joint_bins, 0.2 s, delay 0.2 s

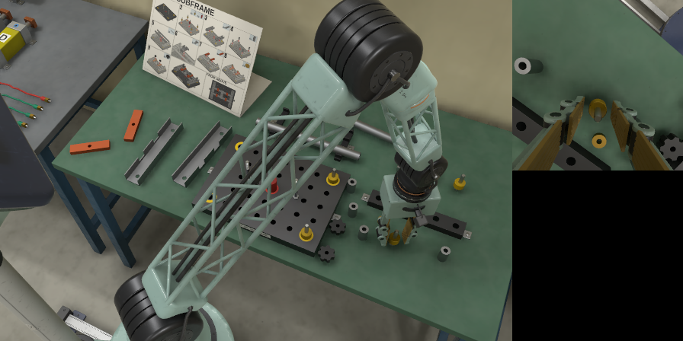R joints 54 37 122 0 20 -65, 403 -515 46, 0 0 -100, -20 98 0, 49. Torso joints 92. Base. Camera -335 -282 1368, 57 10 -82, 12 -99 -4

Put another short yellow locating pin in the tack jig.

128 128 128 128 128 128 27 128 128 128 128
